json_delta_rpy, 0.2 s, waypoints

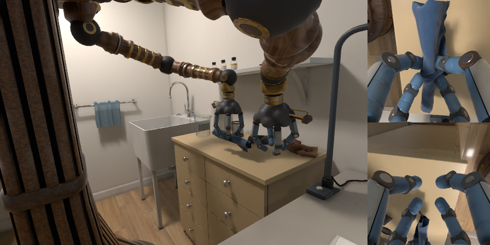R 614 -363 255, 24 14 -96, -71 70 -7, 40, tips 0 -30 179, 30 0 179, 0 30 178, -30 0 178. L 640 -94 247, -4 0 -100, 68 73 -3, 26, tips 0 23 178, 22 0 177, 1 -23 178, -25 1 178. Base. Camera 0 -781 494, 48 86 -18, 86 -50 -7

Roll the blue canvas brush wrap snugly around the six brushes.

{"right": {"position": {"x": 0.1, "y": -0.5, "z": -0.3}, "thumb": {"thumb_x": 0.0, "thumb_y": 0.0, "thumb_z": -0.4}, "index": {"index_x": -0.5, "index_y": 0.0, "index_z": 0.0}, "middle": {"middle_x": 0.0, "middle_y": 0.4, "middle_z": 0.1}, "ring": {"ring_x": -0.3, "ring_y": 0.0, "ring_z": 0.1}}, "left": {"position": {"x": -8.6, "y": 15.7, "z": 1.1}, "rotation": {"roll": 0.3, "pitch": 1.2, "yaw": -0.3}, "grip": 0.12, "thumb": {"thumb_x": 0.0, "thumb_y": -1.1, "thumb_z": -0.7}, "index": {"index_x": -0.9, "index_y": 0.2, "index_z": -0.4}, "middle": {"middle_x": -1.1, "middle_y": 2.2, "middle_z": -1.4}, "ring": {"ring_x": 1.9, "ring_y": -0.8, "ring_z": -0.8}}}
